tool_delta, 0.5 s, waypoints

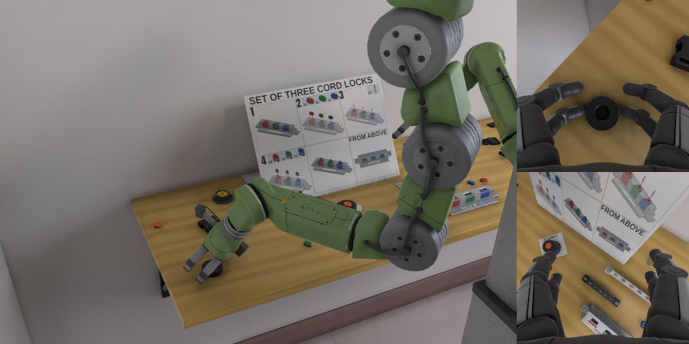R 388 613 1298, -51 81 28, 48 0 88, 126, tips 18 -74 147, 18 74 147, -18 74 147, -18 -74 147. L -133 788 968, -49 83 27, 47 0 88, 49, tips 18 32 132, 18 -33 132, -18 -33 132, -18 33 132. Base. Camera 801, -1 50 87, 100 1 0

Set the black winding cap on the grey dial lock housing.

R500500500i500500500m500500500 L499500501500500500481t500489498i500509498m500505498r500496499 B500500500
